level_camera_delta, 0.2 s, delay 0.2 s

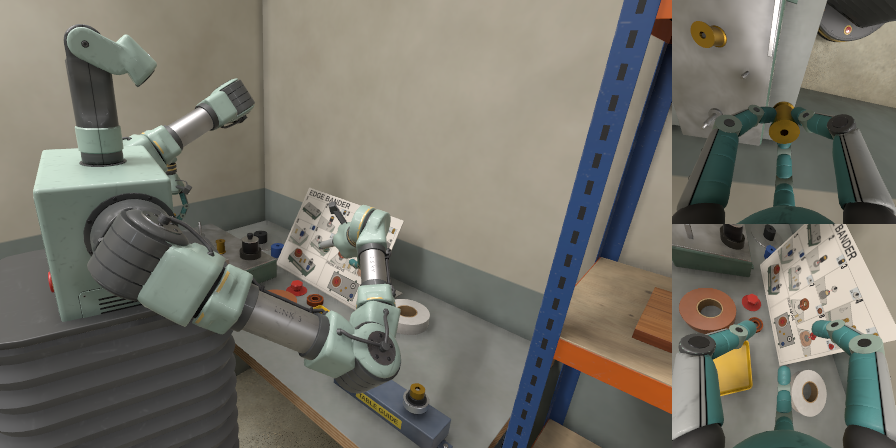R 41 444 968, -19 57 80, 97 0 23, 72, tips 0 -44 147, 38 22 147, -38 22 147. L -497 482 1207, 0 100 -1, -3 -1 -100, 20, tips 0 18 147, 16 -9 146, -16 -9 146. Base. Camera 1486, 2 36 93, 100 -5 0

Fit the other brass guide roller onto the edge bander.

R500500500500500500499t500500499i500500500m500500500 L543530531499467500485t500483491i482514488m517514489 B500500500
